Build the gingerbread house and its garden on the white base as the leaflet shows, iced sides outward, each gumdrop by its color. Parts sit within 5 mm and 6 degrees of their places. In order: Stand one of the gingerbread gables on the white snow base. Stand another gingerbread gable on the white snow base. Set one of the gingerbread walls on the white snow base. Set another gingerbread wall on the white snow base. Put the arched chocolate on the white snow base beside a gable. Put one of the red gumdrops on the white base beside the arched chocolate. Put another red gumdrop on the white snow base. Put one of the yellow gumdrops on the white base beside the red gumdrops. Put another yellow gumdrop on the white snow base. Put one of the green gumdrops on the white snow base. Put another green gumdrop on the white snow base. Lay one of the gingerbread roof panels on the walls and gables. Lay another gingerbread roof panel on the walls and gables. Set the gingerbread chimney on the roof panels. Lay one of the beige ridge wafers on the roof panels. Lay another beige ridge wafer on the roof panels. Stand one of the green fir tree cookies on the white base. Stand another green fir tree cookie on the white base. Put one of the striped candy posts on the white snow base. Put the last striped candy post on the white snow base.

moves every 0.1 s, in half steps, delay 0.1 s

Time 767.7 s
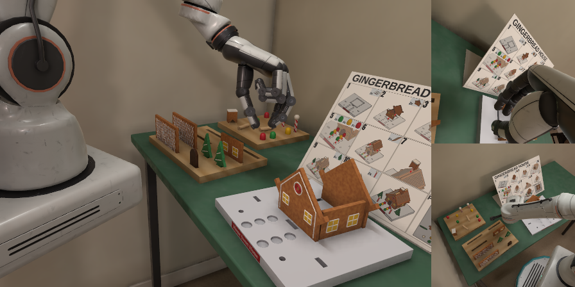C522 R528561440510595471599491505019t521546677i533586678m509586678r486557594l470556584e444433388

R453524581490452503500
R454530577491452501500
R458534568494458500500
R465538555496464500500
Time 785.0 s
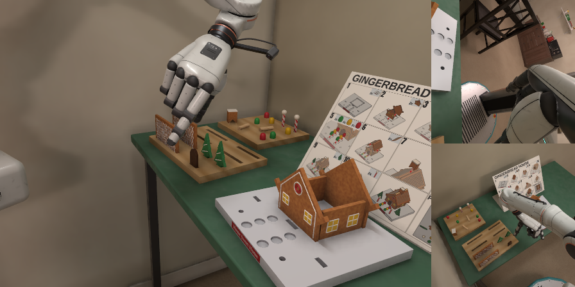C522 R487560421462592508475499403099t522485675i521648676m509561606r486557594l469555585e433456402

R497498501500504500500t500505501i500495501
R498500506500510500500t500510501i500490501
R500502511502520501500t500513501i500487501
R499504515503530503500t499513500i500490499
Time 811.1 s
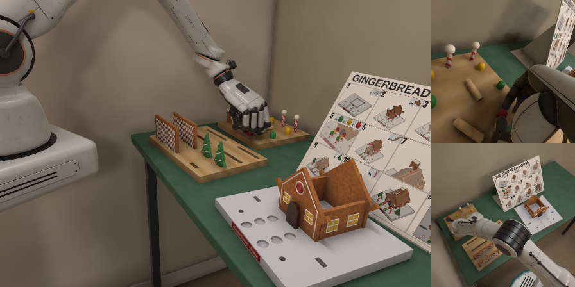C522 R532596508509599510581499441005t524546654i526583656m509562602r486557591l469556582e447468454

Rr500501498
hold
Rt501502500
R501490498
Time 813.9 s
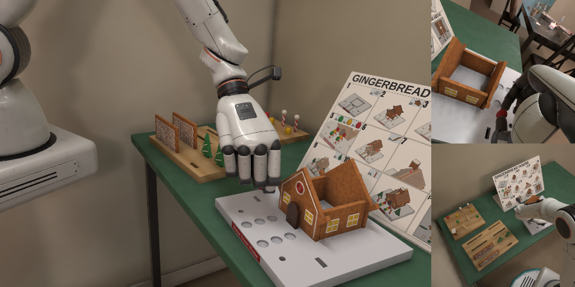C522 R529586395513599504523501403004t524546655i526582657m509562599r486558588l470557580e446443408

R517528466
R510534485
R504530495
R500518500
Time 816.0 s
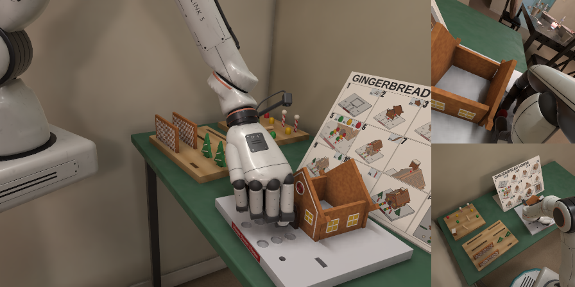C522 R532597388513599502522499403004t524546655i526582656m509562599r486558588l470557580e454448407

hold
hold
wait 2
Ri500499500m500500499r500500499
Rt500501500
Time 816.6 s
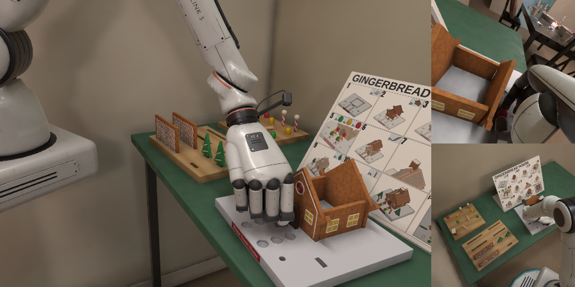C522 R532597388513599502522499403004t524546655i526582657m509562599r486558588l470557580e454448407

Rt500499500i500501500m500500501r500500501
Rm500500501r500500501
Rt500498500i500502500
Rt500497500i499503500
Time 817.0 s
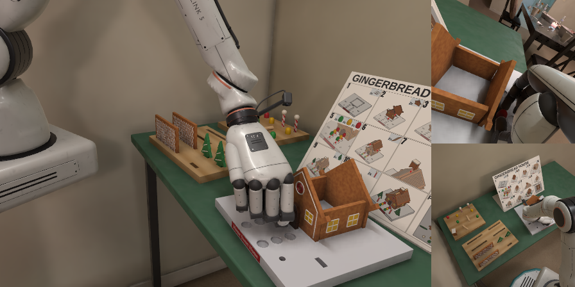C522 R532597388513599502522499403006t524545655i526583657m509562599r486558589l470557580e454448407

Rt500495500i499505500
Rt500494500i499508500m500500503r500500502l500499502
Rt500497500r499500503
Rm500500503l500500502
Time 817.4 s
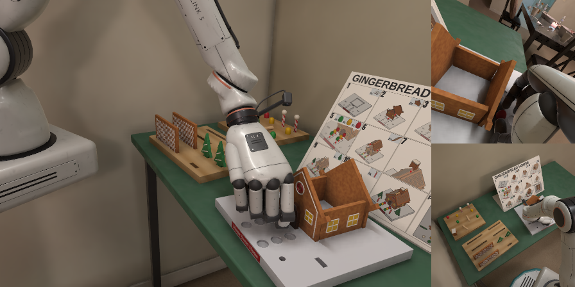C522 R532597388513599502522499403015t524540655i525590657m509562601r486558590l470556581e454448407

Rt500501500m500500503r500500503l500500503
Rr500499502
R499498502r500499502
R499484502m499500501
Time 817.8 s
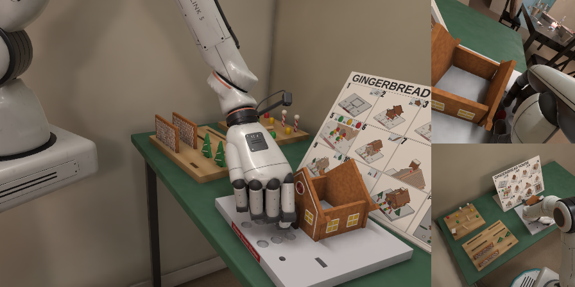C522 R532597388513599502522499403016t524540655i524592657m509561604r486558593l469556584e454448407

R498466499
R498442499
R498422499
R500408506501494503500
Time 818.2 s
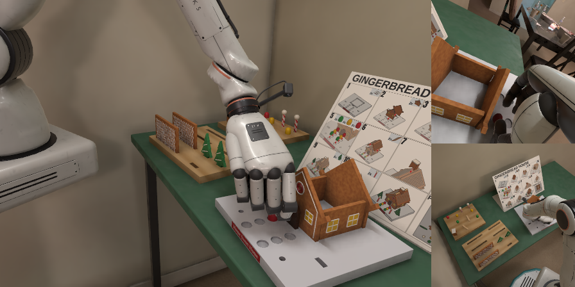C522 R532587388514599502522499403016t524540655i524592657m508561605r486557594l469556584e446443406

R503398516500484506500
R509400538500472511500
R516414561501460515500
R522430579500452517500
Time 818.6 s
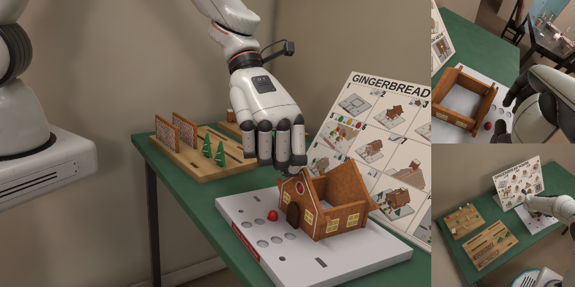C522 R533568392510599504534500406016t524540655i524593657m508561605r486557594l469556584e434437404

R522444589500450517500
R523458594500448517500
R522466596499446515500
R520476595500448513500
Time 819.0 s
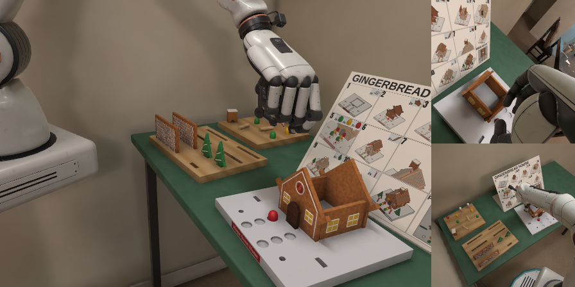C522 R537555414494600503569506428016t524540655i524593657m508561605r486557594l469556584e430436407

R518480594500448511500
R519486592501446509500
R516490594501444509500
R515494591502446507500
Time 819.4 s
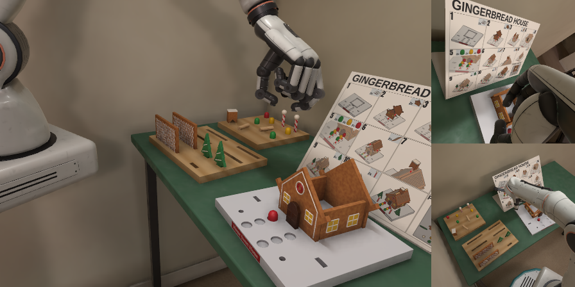C522 R541551434486599496591512461016t524540655i524593657m508561605r486557594l469556584e433437410

R515496591500448504500
R513498590500446500500
R513500592501446498500
R512502590501446498500
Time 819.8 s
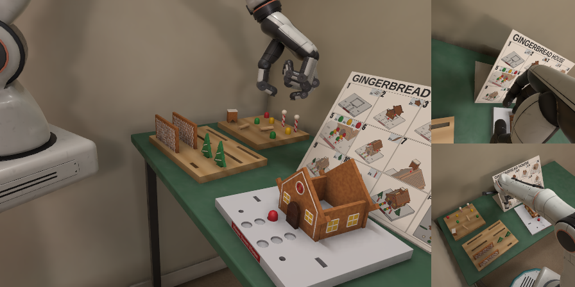C522 R544550453486598488599514500016t524540655i524593657m508561605r486557594l469556584e436439415

R510506589501446496500
R508508588502446494500
R508510588503446493500
R508512586502448490500
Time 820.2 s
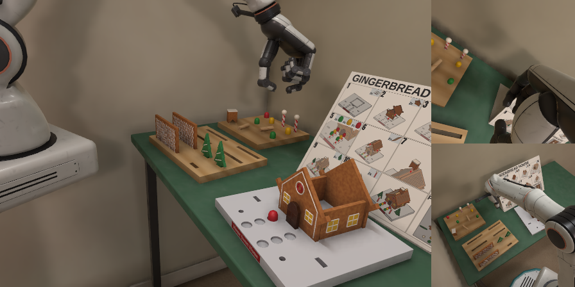C522 R547552473495598482591512540016t524540655i524593657m508561605r486557594l469556584e441442420

R507512584502448488500
R505514585503448486500
R505516583504448484500
R504520581504450484500
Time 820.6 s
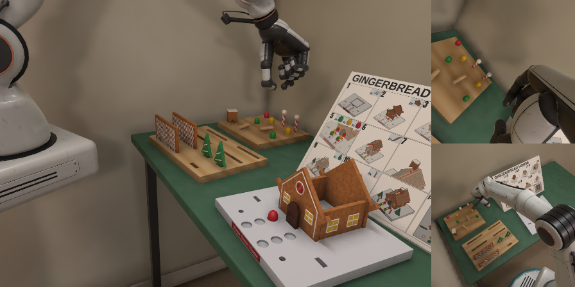C522 R549554492511598482569506572016t524540655i524593657m508561605r486557594l469556584e445446425

R503520578504452484500
R503520573504454484500
R503522572504456484500
R503524572506458485500
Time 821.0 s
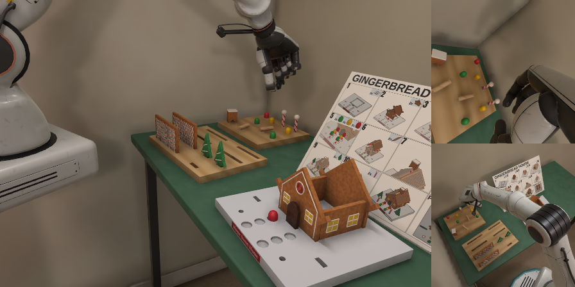C522 R551559509528595488540500592016t524540655i524593657m508561605r486557594l469556584e449452431

R504526570506458485500
R505526572504456482500
R504530576504454482500
R504536581504454482500
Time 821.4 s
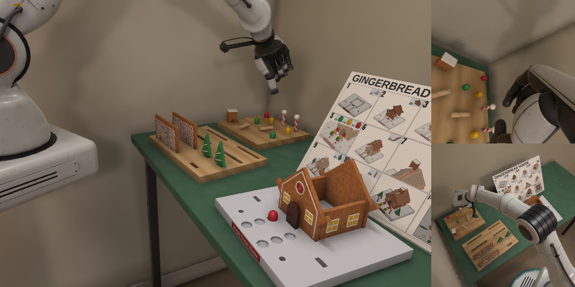C522 R553564525541591501508496600016t524540655i524593657m508561605r486557594l469556584e455460437

R505540585505452481500
R506544588507450481500
R505550589507450481500
R506552581506456483500
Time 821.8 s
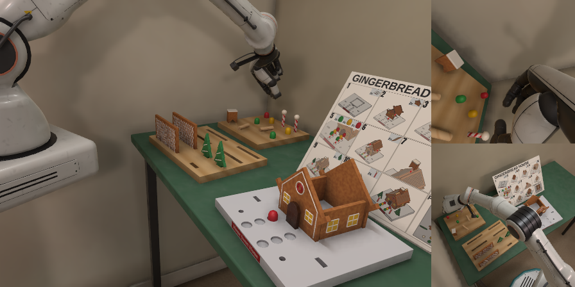C522 R555573545550584519471496596016t524540655i524593657m508561605r486557594l469556584e464476445

R504550570506462485500
R503544556506470489500
R502542541505476493500
R501536526504484495500
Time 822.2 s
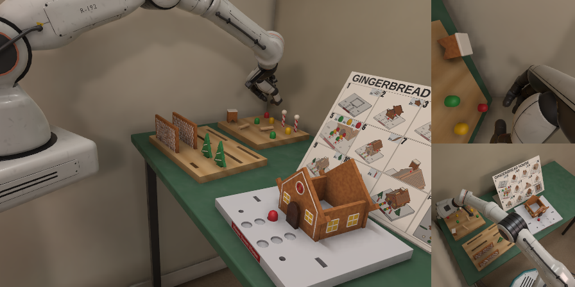C522 R556581559551579533449498586016t524540655i524593657m508561605r486557594l469556584e468491450

R500530511
R497518503
R498508499
hold
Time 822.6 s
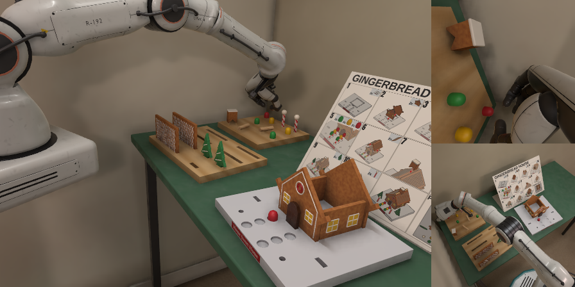C522 R556588563551578537443498582016t524540655i524593657m508561605r486557594l469556584e470501452

hold
R499500497
R498510495
R498522493
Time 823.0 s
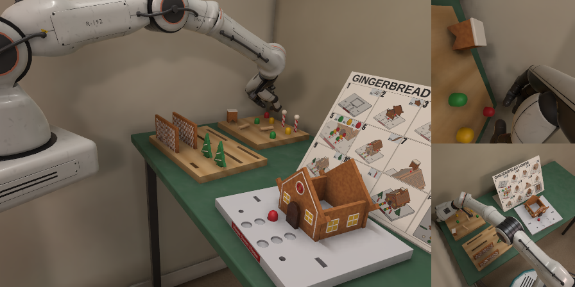C522 R556588563551578537443498582016t524540655i524593657m508561605r486557594l469556584e470501452

R500526496
R499520497
R499514497
R499508497
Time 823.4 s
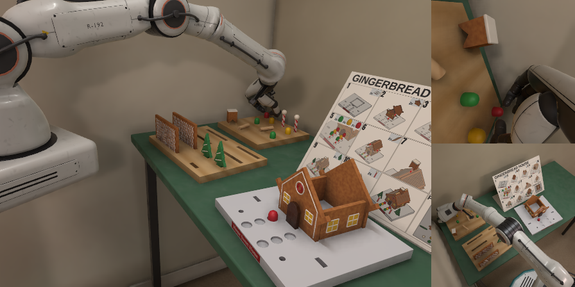C522 R556594562551578537443498582016t524540655i524593657m508561605r486557594l469556584e471504452

R499502497
hold
hold
hold
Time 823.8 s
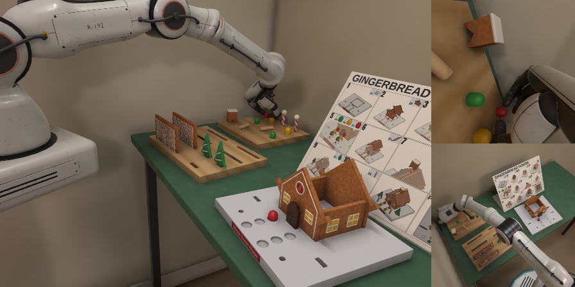C522 R556595562551578537443498582016t524540655i524593657m508561605r486557594l469556584e471504452

Rt500505500i500494500
hold
hold
Rt500502500i501494499m500501501
Rt500502500i501494499
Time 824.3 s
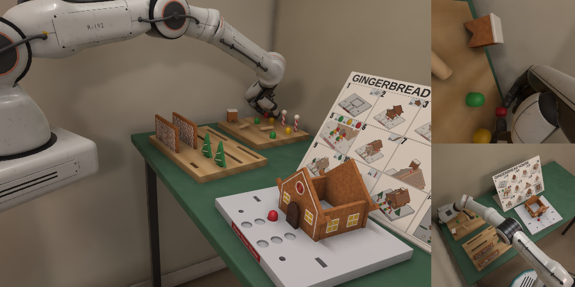C522 R556595562551578537443498582008t524545655i525588657m508561605r486557594l469556584e471504452

Rt500502500i501494500
Rt500503500i500495500
Rt500500499i500499499
Ri500499498m500500497r500501497l501500498
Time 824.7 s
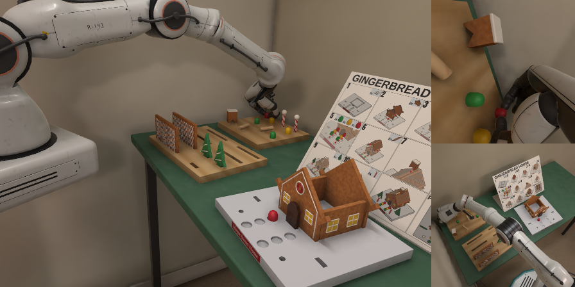C522 R556595562551578537443498582005t524547655i525583658m509562605r486557594l469556584e471504452

Rt500503498i500497498m500500496r500500496l501500497
Rt500503499m500500495r500500496l501500496
Rm500500496r500501497
hold
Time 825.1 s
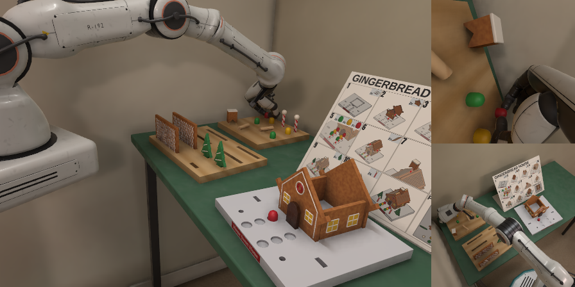C522 R556595562551578537443498582004t524547654i526582657m509562600r486558589l470556580e471504452

Rr500501498
Rl500501499
R498488499
R498474499
R491460490500504506500
R480452473499512519500
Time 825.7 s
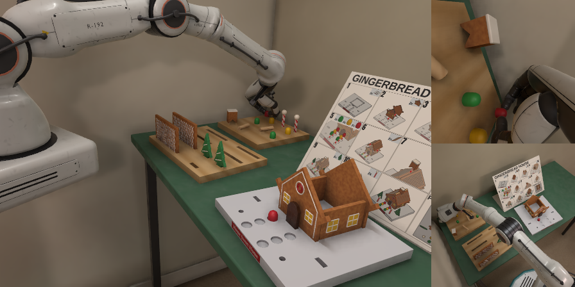C522 R556591562550578537443497582004t524547654i526582657m509562599r486558588l470557579e470500452

R470446455497520531500
R459448438494526538500
R454452428493528542500
R456454424493530542500
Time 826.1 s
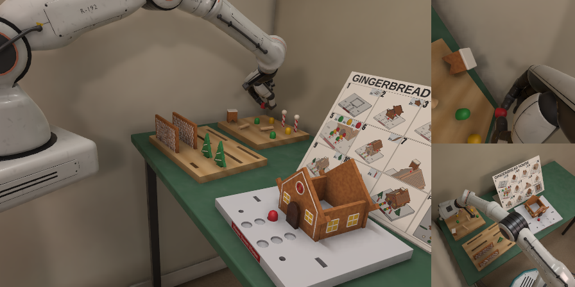C522 R548581551536589529459488590004t524547654i526582657m509562599r486558588l470557579e467481446

R458458425493530542500
R457460426493530542500
R461458428493532542500
R462458430494534540500
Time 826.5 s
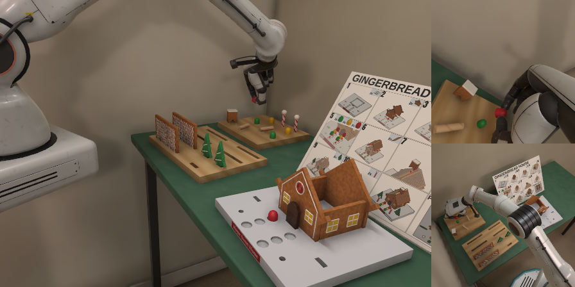C522 R538573535513597520486482597004t524547654i526582657m509562599r486558588l470557579e462467437

R464460436494534538500
R465460438494534540500
R471460440494534538500
R473460441496534539500
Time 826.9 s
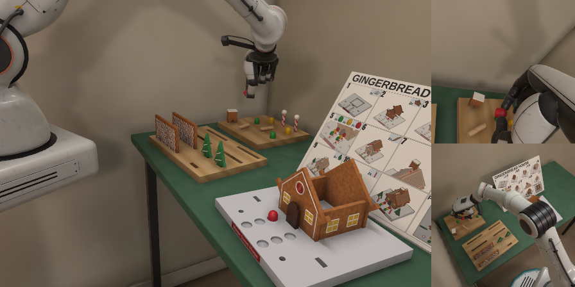C522 R529564521489598517517485598004t524547654i526582657m509562599r486558588l470557579e457457429

R475462442497534537500
R476464444497534537500
R479464447497536537500
R481464448497536537500
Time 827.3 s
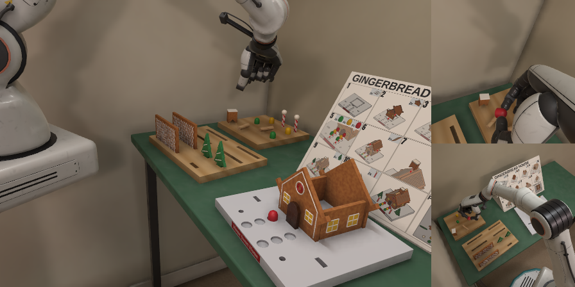C522 R523556509468592522545494589004t524547654i526582657m509562599r486558588l470557579e452449421

R485464448495536537500
R486466450498534535500
R488466451498536535500
R492468452498536535500
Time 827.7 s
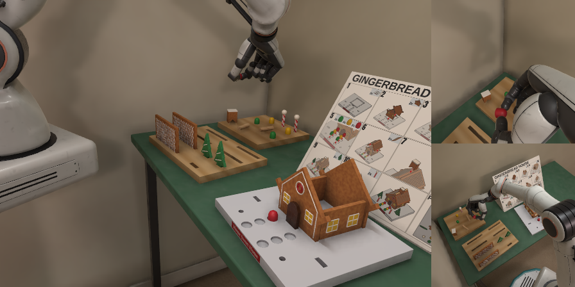C522 R519548498452582532567511573004t524547654i526582657m509562599r486558588l470557579e446444415

R495468456498536535500
R496470454498536535500
R498470452498536533500
R500474453498536533500
